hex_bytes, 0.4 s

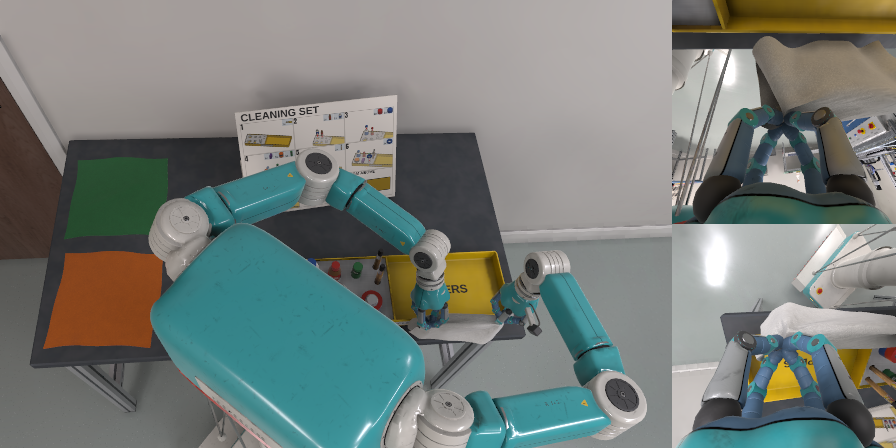R 483 1222 446, -13 98 -15, -76 0 65, 0, tips 0 -9 120, 6 0 118, 0 4 118, -6 0 119. L 313 1222 427, 17 89 -42, 64 23 73, 3, tips 0 9 120, 10 0 120, 0 -8 120, -5 0 118. Base. Camera 2167, 7 87 48, 100 -8 0

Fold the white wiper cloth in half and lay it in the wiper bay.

74C8998697E57E47FAFFF8008008008008008008008008008008008008B38B38257A286C811FFF800800800800800800800800800800800800800800800
